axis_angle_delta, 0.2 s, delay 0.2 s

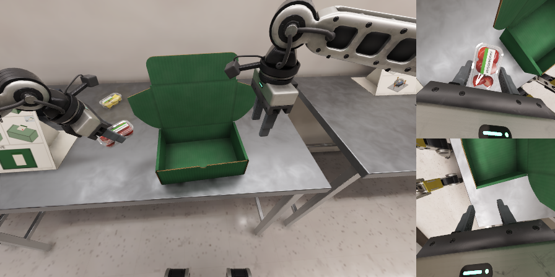R 418 -131 203, 0 0 -100, 99 11 0, 50. L 452 277 134, 35 -26 -90, -67 -74 -5, 58. Base. Head 0 48. Camera 119 0 478, 67 0 -74, 0 -100 0

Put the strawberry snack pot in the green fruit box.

right position: 0.0 0.0 0.0
left position: -2.5 -8.7 0.8; rotation: 0.06 -0.06 -1.00 17.8; gripper: 5.5
base: 0.0 0.0 0.0
